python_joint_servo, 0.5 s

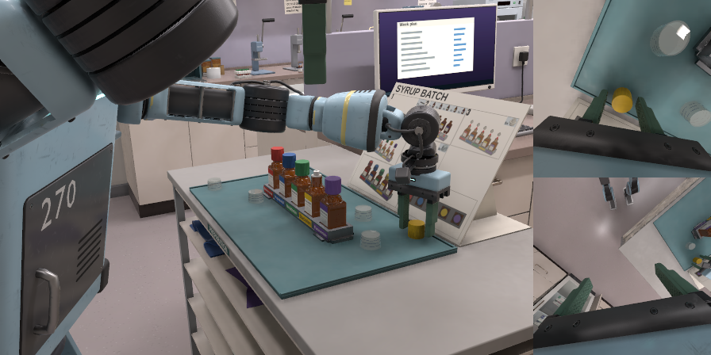R joints 126 18 -73 84 -69 115 -106, 425 -75 400, 0 0 -100, 0 100 0, 110. L joints 90 29 -78 45 -102 85 -119, 625 337 30, 1 0 -100, -72 70 0, 50. Torso joints 494. Base. Camera 425 -631 457, -10 95 -31, 100 9 -5
right.servo_j([2.194, 0.320, -1.274, 1.465, -1.209, 2.006, -1.858])
right.gripper.move(0.110)
left.servo_j([1.563, 0.510, -1.369, 0.789, -1.781, 1.480, -2.073])
left.gripper.move(0.050)
torso.move(0.494)
base.move(0.000, 0.000, 0.000)

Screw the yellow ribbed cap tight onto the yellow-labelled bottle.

left.servo_j([1.570, 0.514, -1.368, 0.798, -1.779, 1.489, -2.070])
left.gripper.move(0.020)
